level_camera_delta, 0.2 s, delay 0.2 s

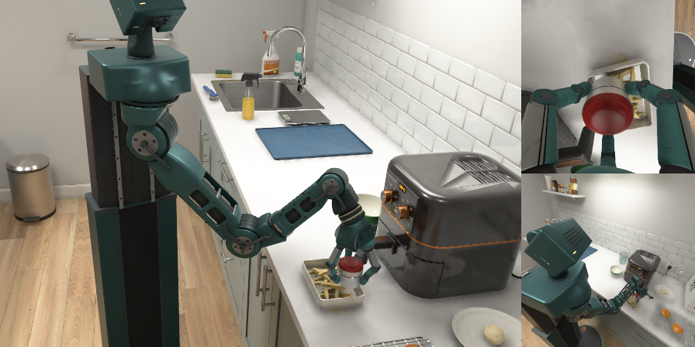R 259 794 1074, 1 100 0, -84 1 55, 55, tips 0 -36 152, 31 18 152, -32 18 152. Base. Camera 878, 2 44 90, 100 -5 0

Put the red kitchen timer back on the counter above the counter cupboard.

R457500577500500501485t500520493i475485489m526484488 B500500500
